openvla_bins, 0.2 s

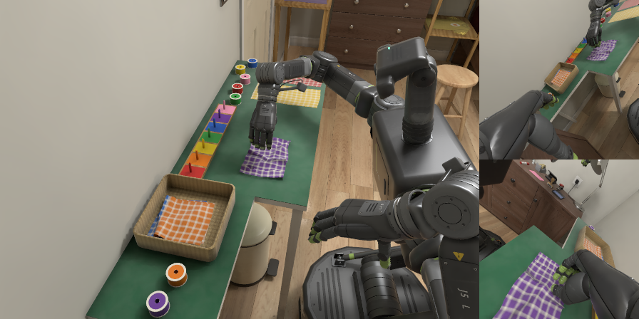R 90 -50 1116, 1 75 66, -20 65 -73, 7, tips 15 36 125, 21 58 125, 4 58 125, -12 61 122, -28 63 109. L 196 149 604, 1 74 67, 81 39 -45, 96, tips 15 12 123, 21 -106 124, 4 -106 125, -13 -107 122, -28 -104 102. Base. Camera 1598, -1 -75 -67

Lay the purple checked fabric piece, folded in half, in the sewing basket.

127 133 134 128 130 132 63 128 126 127 128 130 128 128 130 127 128 130 128 128 130 128 128 128 128 128 128 128 255 128 128 128 128 128 128 128 128 128 128 128 128 128 128 128 128 128 128
